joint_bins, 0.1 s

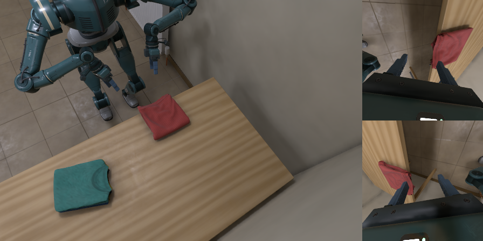R joints 55 43 -68 136 -137 88 156, 388 -85 906, 47 25 -85, -83 -22 -52, 76. L joints 58 60 -70 139 -131 76 153, 394 156 908, 49 -23 -84, 83 -18 53, 76. Torso joints 365. Base. Camera 1134 -245 2010, -33 30 -90, 53 84 8

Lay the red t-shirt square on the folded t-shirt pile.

121 138 133 128 129 108 123 176 122 139 131 126 131 106 121 175 128 128 128 128
